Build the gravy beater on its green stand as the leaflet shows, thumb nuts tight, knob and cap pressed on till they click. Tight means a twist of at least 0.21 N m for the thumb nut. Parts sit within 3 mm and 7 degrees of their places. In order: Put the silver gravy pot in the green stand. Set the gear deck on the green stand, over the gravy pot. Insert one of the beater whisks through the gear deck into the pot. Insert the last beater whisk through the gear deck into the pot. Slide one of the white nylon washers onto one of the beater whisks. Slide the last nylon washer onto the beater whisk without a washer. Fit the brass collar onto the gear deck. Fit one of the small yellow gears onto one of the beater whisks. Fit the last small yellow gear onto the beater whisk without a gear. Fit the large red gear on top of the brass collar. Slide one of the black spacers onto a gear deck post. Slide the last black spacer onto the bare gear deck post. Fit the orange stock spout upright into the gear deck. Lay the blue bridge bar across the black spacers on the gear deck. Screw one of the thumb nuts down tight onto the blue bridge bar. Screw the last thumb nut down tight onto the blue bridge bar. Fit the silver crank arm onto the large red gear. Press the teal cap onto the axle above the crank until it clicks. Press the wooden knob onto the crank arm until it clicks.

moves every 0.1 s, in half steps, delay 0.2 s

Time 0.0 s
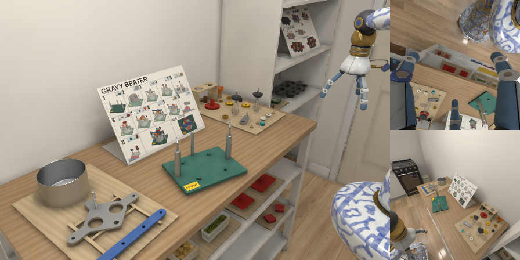C529 R637600496500600499424500435142t500418647i571541647m429541647e662525420

hold
R500494500
R500480500e500482500
R500464500e500464500
R500456500e500458500
R500454500e502460499
R500460500e500460500
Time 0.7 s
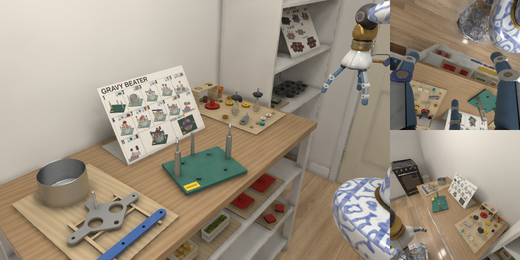C529 R637594496500600500424500435142t500418647i571541647m429541647e662521420

R500472500e496460501
hold
hold
hold
hold
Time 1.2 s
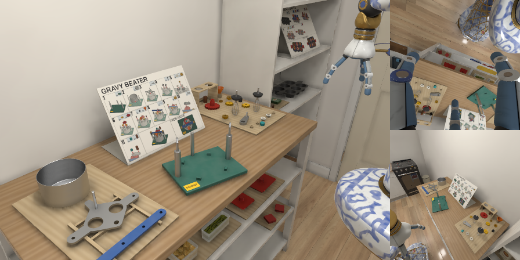C529 R637587496500600499424500435142t500418647i571541647m429541647e662511420

hold
Rt500499500
Rt500494497i506503497m494503497
Rt500484490i514508491m486508491
Rt500477484i521512485m479512485
Rt500479484i519511485m481511485
Rt500488489
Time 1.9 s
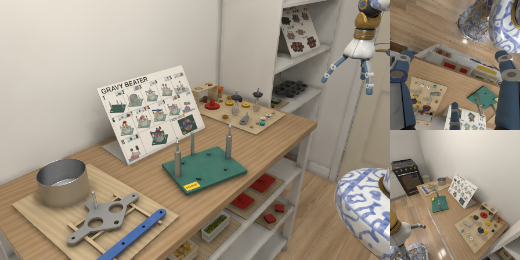C529 R637587496500600499424500435142t500407640i580546642m420546642e662512420

Rt500496495
hold
hold
B501501500
B505506501
B511514503
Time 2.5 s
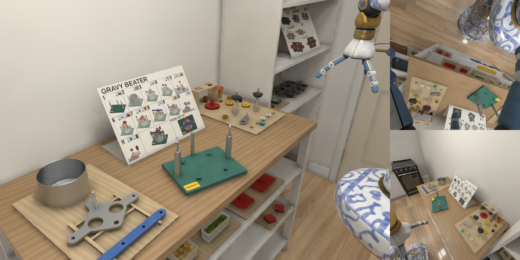C529 R637587496500600499424500435142t500392627i595555629m405555629e662512420

B517523506
B523532508
B529538508
B533544510
B536548511
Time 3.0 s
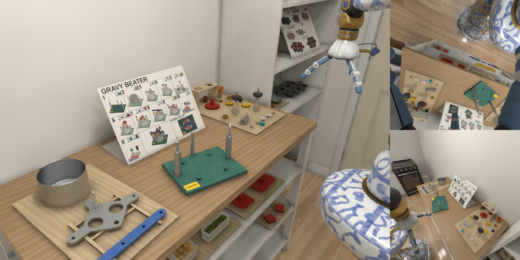C529 R620587495500600499425500433142t500392627i595555629m405555629e649512419

B538551511
B538551512
B537550511
B536548511
B532544510
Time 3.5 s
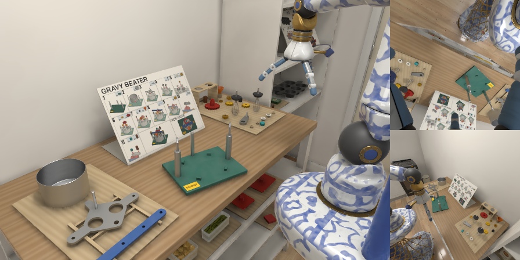C529 R582587490500600499428500430142t500392627i595555629m405555629e616512416

B528538508
B524531507
B518523505
B510514503
hold
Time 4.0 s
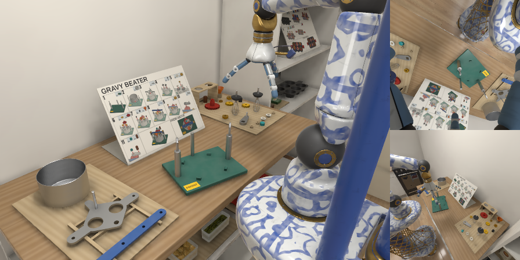C529 R552587485501600500431500428142t500392627i595555629m405555629e587512412

B501501500
B501501500
B502502501
B502502501
B502503501
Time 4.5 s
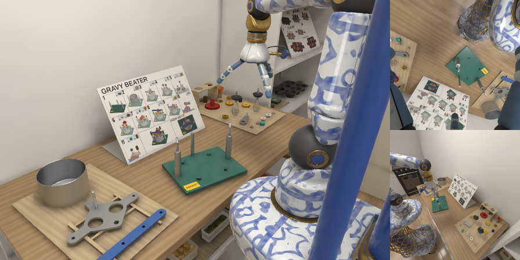C529 R549587485500600499431500428142t500392627i595555629m405555629e582512411

B503504501
B504505501
B504506501
B504506501
B505506502
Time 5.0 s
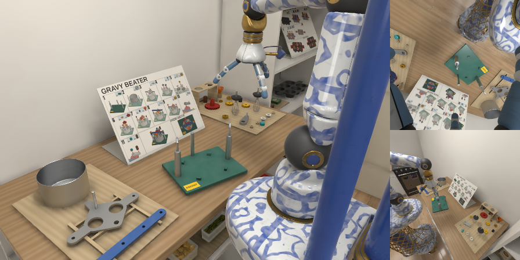C529 R546587484500600499431500427142t500392627i595555629m405555629e579512411

B506507502
B506508501
B506508502
B506508502
B506508502
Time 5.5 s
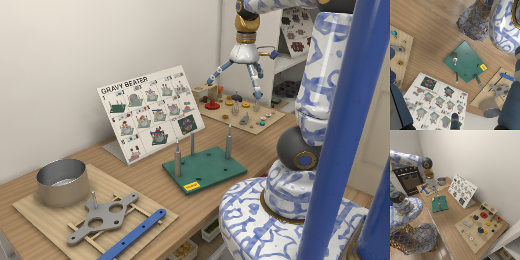C529 R541587483500600499432500427142t500392627i595555629m405555629e574512410

B506508502
B506509502
B506509502
B507508502
B506507501
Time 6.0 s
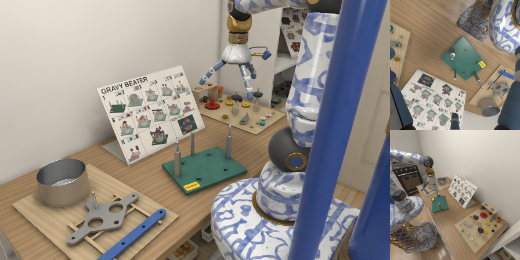C529 R534587482500600499432500426142t500392627i595555629m405555629e569512409

B505507501
B505507502
B506507502
B505506501
B504506501
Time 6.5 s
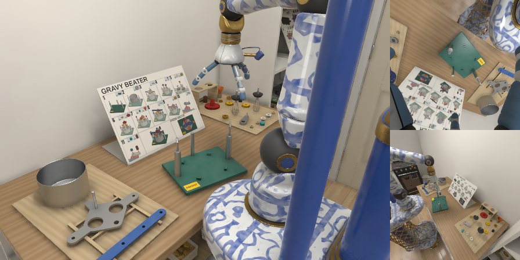C529 R529587480500600500433500426142t500392627i595555629m405555629e563512408

B504505501
B503504501
B502503501
B502503501
hold
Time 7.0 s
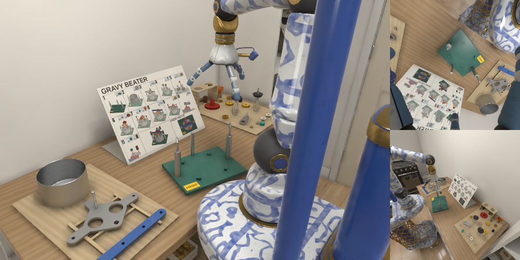C529 R525587480500600499433500426142t500392627i595555629m405555629e560512408

hold
B501501500
hold
B501501500
B501502501
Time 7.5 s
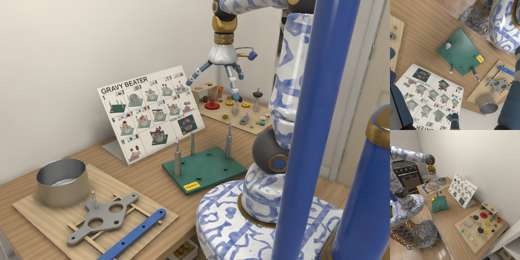C529 R524587479500600499433500426142t500392627i595555629m405555629e558512407

B502503501
B503503500
B503503500
B503504501
B503504501
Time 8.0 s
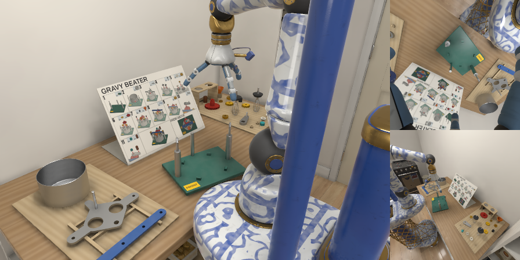C529 R522587479500600500433500425142t500392627i595555629m405555629e557512407

B503504501
B502503501
B502503501
B502503501
B502502500
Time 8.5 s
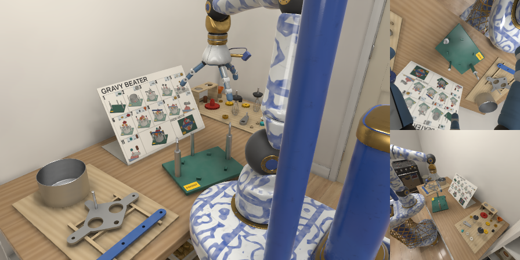C529 R519587478500600500434500425142t500392627i595555629m405555629e554512407

B501502500
hold
hold
hold
hold
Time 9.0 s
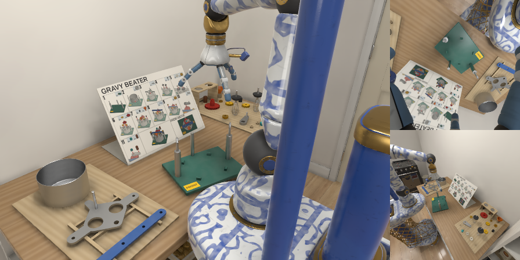C529 R518587478500600500434500425142t500392627i595555629m405555629e553512406

hold
R480500492500496500500t500503503i497499502m503499502
R458502486500490500500t500509508i492495506m508495506
R436512477500486500500t500512510i489494508m511494508
R419522471500482500500t500512509i489494508m511494508
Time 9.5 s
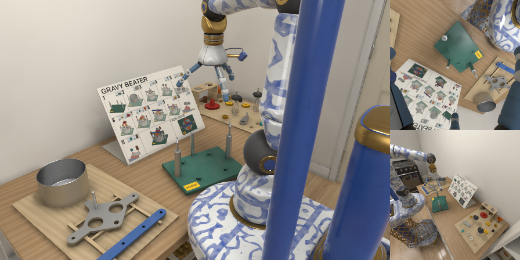C529 R515587477500600500436500424142t500393629i593554630m407554630e553512406

R411528468500480500500t500505504i491495507m509495507
R408530467501478502500t500504503
R408530467499478503500t500501501i499499501m501499501
R406532468499478503500t500504502i495497503m505497503
R406534468501478502500t500502501i499499501m501499501
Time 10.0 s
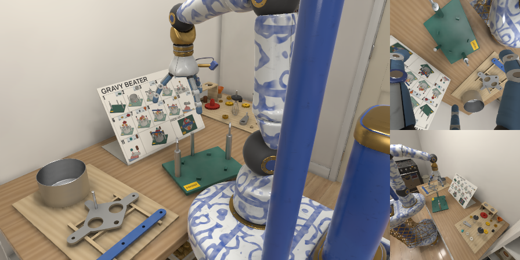C529 R492594469501600500451500413142t500406639i580546641m420546641e541511406

R408532467501480502500t500503501i495497503m505497503
R409532469499480503500t500506503i490494505m510494505
R406532468499478503500t500500501i501501499m499501499e428522488
R408532467501478502500t500498500e430524487
R408534467501478502500e434526490
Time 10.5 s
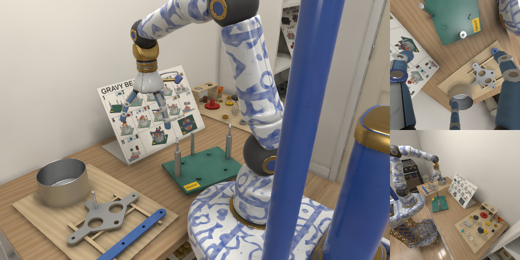C529 R466603460501600499469500405142t500412642i573542645m427542645e521515405

R409534469499480503500e435530494
R409534469499480503500
R408534467501478502500
R406534468501478502500
R409532469499480503500
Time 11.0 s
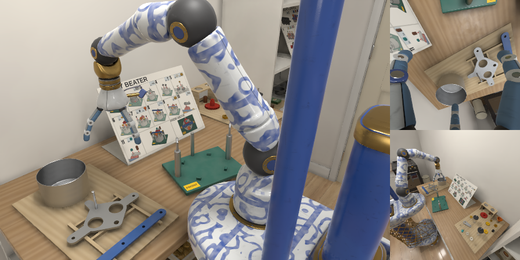C529 R440613451501600500490500401142t500409642i578545641m422545641e501523402

R409534469500480504500
R409534469500478504500e443554499
R409536469499478503500
R413536472501480502500
R423534475501484502500
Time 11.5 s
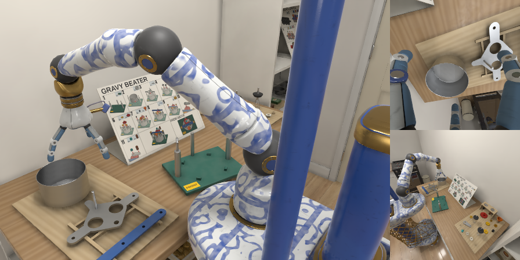C529 R415623442501600500510500401142t500409642i578545641m422545641e484537402

R445528482499488503500
R468520490500492504500
R485510497
R495504498
hold
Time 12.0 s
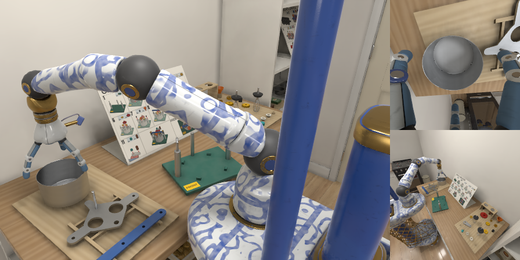C529 R399631437500600500522500403142t500409642i578545641m422545641e472552404

hold
hold
hold
R502518508
R502538512
R500542509
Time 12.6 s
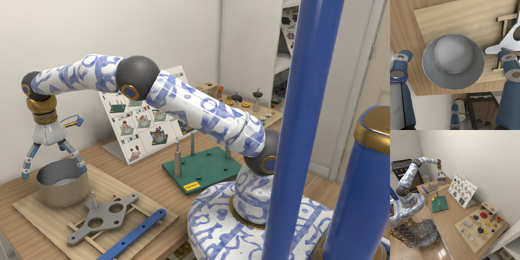C529 R399632437500600500522500403142t500409642i578545641m422546641e472552404

R500536504
R501520502
R500506500500500500500
R502500499
hold
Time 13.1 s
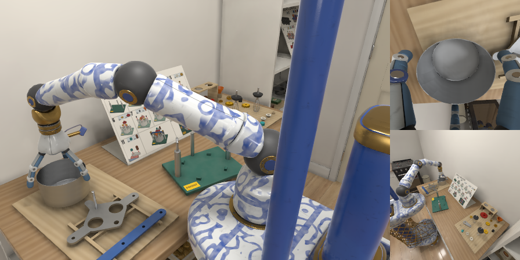C529 R399640439500600500522500402142t500409642i578545641m422546641e470555406

Rt500507503i499499501m501499501
Rt500509505i497498503m503498503
Rt500507504
Rt500502501i496497503m504497503
Rt500501500i494496503m506496503
Ri494496502m506496502
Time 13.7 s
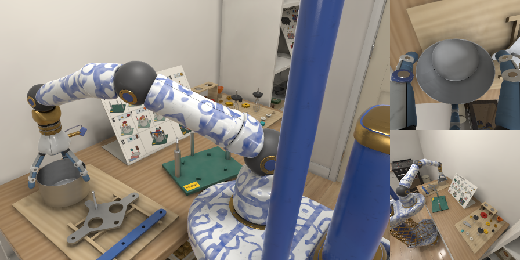C529 R399640439500600500522500403142t500417646i576544644m424544644e470555406

Rt500501501
Rt500502501i496498501m504498501
Rt500503500i495497500m505497500
Rt500504500i495497500m505497500
Rt500504500i500500501m501500500
Rt500501500i497499501m503499501
Rt500505502i488494503m511494503
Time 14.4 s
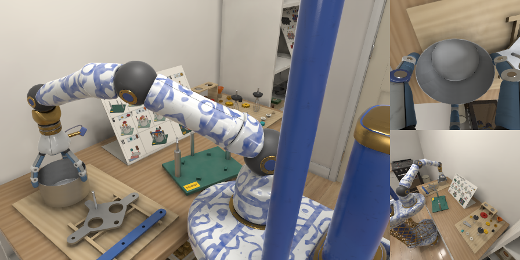C529 R399641439500600500522500403140t500421646i567538646m433538646e471555406

Rt500511503i481489504m518490504
Rt500515504i478488504m522488504
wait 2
R500476500
R504450503e507486496
R520432517500504500500
R539426531500510500500
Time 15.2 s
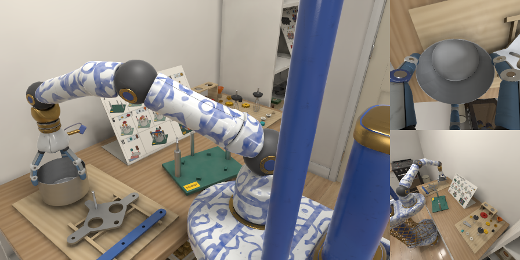C529 R399637439500600500522500402137t500423647i566538647m434538646e471555406

R559434548500514500500
R573448556499518498500
R578456562499520498500
R580462566500520500500e540456511
R582464565500520500500e537462510
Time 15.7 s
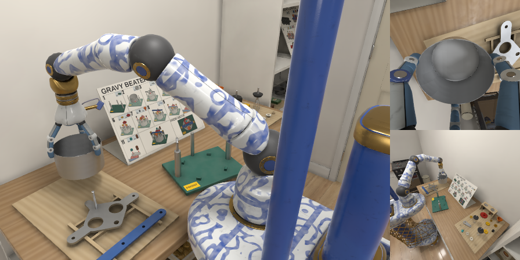C529 R414621450500600500510500400136t500423647i566538647m434538646e480542407

R581466563501520497500
R581466563501522497500
R584466564499522498500
R588466560500522500500
R589466552502522499500e538474507
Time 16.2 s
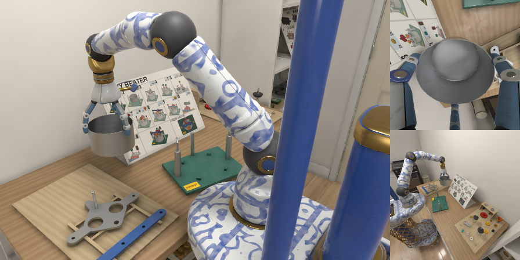C529 R436612468499600500489500401136t500423647i566538647m434538646e491531411

R592466546501522497500e536476504
R594466541499522498500e543474504
R599466533500522500500e550472501
R601466519500522500500
R602466505501522497500
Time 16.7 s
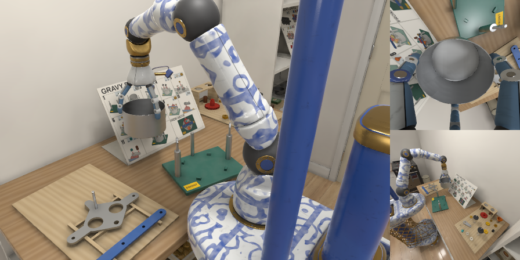C529 R462603481499600500468500405136t500423647i566538647m434538646e503523414

R604466495501522497500i478489504m522488504
R601470481499522498500
R600476472499522498500
R602490466499520498500
R598510466499520498500
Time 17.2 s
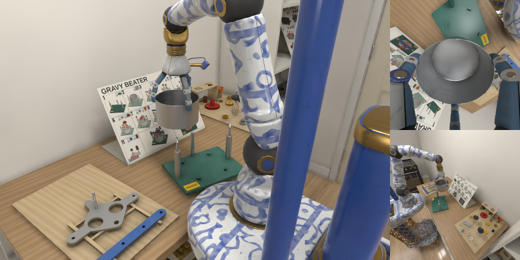C529 R491595480499600500449500414136t500423647i566538647m434538647e524514410

R572540473499516498500
R545562483499510498500
R522558491
R507540496
R502518499
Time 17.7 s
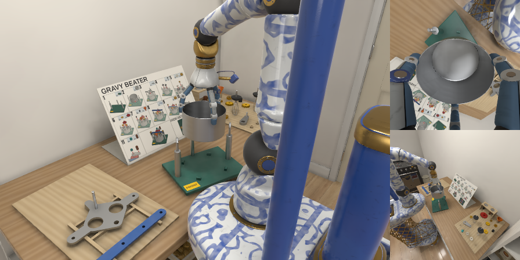C529 R511605473499600500437500423136t500423647i566538647m434537647e547511406

R500506500
hold
hold
hold
R499500498
R498504496
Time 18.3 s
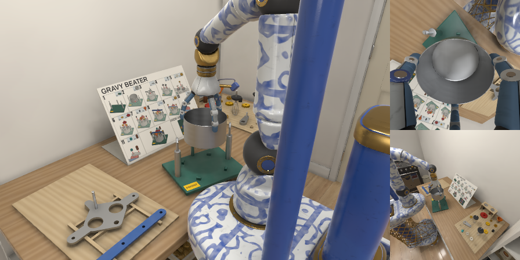C529 R511609473500600500437500423136t500423647i566538647m434537647e544511407

R497510495
R497518495
R499534498502500499500i478490504
R502550499
R500562500
